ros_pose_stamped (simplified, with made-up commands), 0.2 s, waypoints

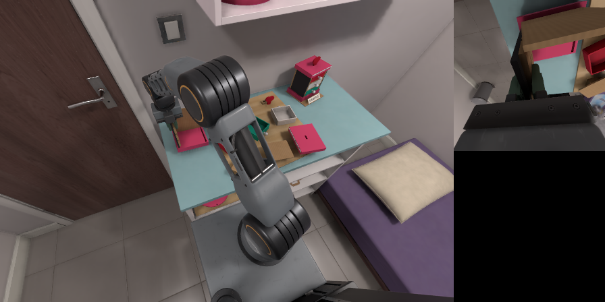R 546 157 950, 0 0 -100, -1 -100 0, 12. Base. Camera 6 141 1511, 51 -20 -83, -37 -93 0
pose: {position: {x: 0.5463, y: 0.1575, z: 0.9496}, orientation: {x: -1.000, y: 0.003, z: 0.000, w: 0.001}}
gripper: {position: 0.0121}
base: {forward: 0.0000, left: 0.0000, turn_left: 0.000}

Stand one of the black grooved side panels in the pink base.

pose: {position: {x: 0.5461, y: 0.1572, z: 0.9429}, orientation: {x: -1.000, y: 0.003, z: -0.002, w: -0.005}}
gripper: {position: 0.0087}
base: {forward: 0.0002, left: 0.0000, turn_left: 0.000}
